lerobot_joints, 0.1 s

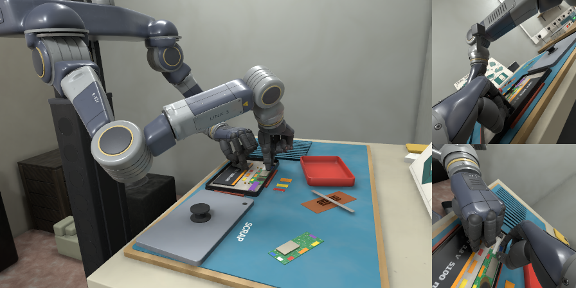R joints 19 58 -59 74 77 -82 -48, 505 -3 869, 0 0 -100, 0 100 0, 5, tips 15 32 124, 16 60 125, 6 44 71, -10 40 63, -21 40 56. L joints 59 37 -118 114 -30 -38 62, 445 -27 864, 55 -32 -77, -63 45 -64, 0, tips 21 -44 80, 17 -48 125, 6 -44 75, -10 -40 66, -22 -39 60. Torso joints 527. Base. Camera 683 -716 1140, -40 87 -28, 91 40 -5
{"right_j1.pos": 19.4, "right_j2.pos": 58.0, "right_j3.pos": -58.7, "right_j4.pos": 74.1, "right_j5.pos": 76.9, "right_j6.pos": -81.5, "right_j7.pos": -48.4, "right_grip.pos": 5, "right_thumb_x.pos": 15.1, "right_thumb_y.pos": 32.0, "right_thumb_z.pos": 124.2, "right_index_x.pos": 15.6, "right_index_y.pos": 59.8, "right_index_z.pos": 125.1, "right_middle_x.pos": 6.3, "right_middle_y.pos": 43.7, "right_middle_z.pos": 70.7, "right_ring_x.pos": -9.8, "right_ring_y.pos": 40.0, "right_ring_z.pos": 62.8, "right_little_x.pos": -20.8, "right_little_y.pos": 39.6, "right_little_z.pos": 56.3, "left_j1.pos": 59.3, "left_j2.pos": 36.9, "left_j3.pos": -117.7, "left_j4.pos": 114.2, "left_j5.pos": -29.7, "left_j6.pos": -38.1, "left_j7.pos": 62.2, "left_grip.pos": 0, "left_thumb_x.pos": 21.3, "left_thumb_y.pos": -44.4, "left_thumb_z.pos": 80.3, "left_index_x.pos": 17.1, "left_index_y.pos": -48.5, "left_index_z.pos": 124.7, "left_middle_x.pos": 5.8, "left_middle_y.pos": -43.9, "left_middle_z.pos": 74.5, "left_ring_x.pos": -9.7, "left_ring_y.pos": -40.4, "left_ring_z.pos": 65.9, "left_little_x.pos": -21.8, "left_little_y.pos": -39.3, "left_little_z.pos": 59.9, "t1.pos": 526.9, "forward.pos": 0.0, "left.pos": 0.0, "turn_left.pos": 0.0}

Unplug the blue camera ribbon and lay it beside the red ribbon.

{"right_j1.pos": 19.3, "right_j2.pos": 58.2, "right_j3.pos": -58.6, "right_j4.pos": 73.6, "right_j5.pos": 77.0, "right_j6.pos": -81.6, "right_j7.pos": -48.6, "right_grip.pos": 0, "right_thumb_x.pos": 16.3, "right_thumb_y.pos": 48.5, "right_thumb_z.pos": 119.1, "right_index_x.pos": 17.8, "right_index_y.pos": 45.0, "right_index_z.pos": 119.9, "right_middle_x.pos": 6.3, "right_middle_y.pos": 43.6, "right_middle_z.pos": 68.5, "right_ring_x.pos": -9.8, "right_ring_y.pos": 40.0, "right_ring_z.pos": 60.6, "right_little_x.pos": -20.9, "right_little_y.pos": 39.6, "right_little_z.pos": 54.3, "left_j1.pos": 58.9, "left_j2.pos": 36.7, "left_j3.pos": -118.0, "left_j4.pos": 112.3, "left_j5.pos": -29.3, "left_j6.pos": -37.9, "left_j7.pos": 62.3, "left_grip.pos": 0, "left_thumb_x.pos": 21.4, "left_thumb_y.pos": -44.6, "left_thumb_z.pos": 80.4, "left_index_x.pos": 21.9, "left_index_y.pos": -26.2, "left_index_z.pos": 114.0, "left_middle_x.pos": 5.8, "left_middle_y.pos": -44.0, "left_middle_z.pos": 74.5, "left_ring_x.pos": -9.7, "left_ring_y.pos": -40.6, "left_ring_z.pos": 66.6, "left_little_x.pos": -21.8, "left_little_y.pos": -39.3, "left_little_z.pos": 59.9, "t1.pos": 525.6, "forward.pos": 0.0, "left.pos": -0.1, "turn_left.pos": 0.0}
